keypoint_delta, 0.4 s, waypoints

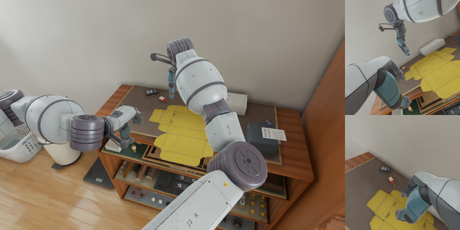R -25 540 749, -15 97 -18, 14 20 97, 26, tips 21 24 153, 23 87 154, 8 54 93. L -176 548 519, 9 95 31, -27 32 -91, 58, tips 22 -19 153, 30 -97 155, 6 -98 154. Base. Camera 715, -3 68 74, 100 5 0

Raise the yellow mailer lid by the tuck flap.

R500500500500501504499500495t500504500i500501500m501500500 L583551459507501517508485520t500500500i500500500m500500500 B500500500
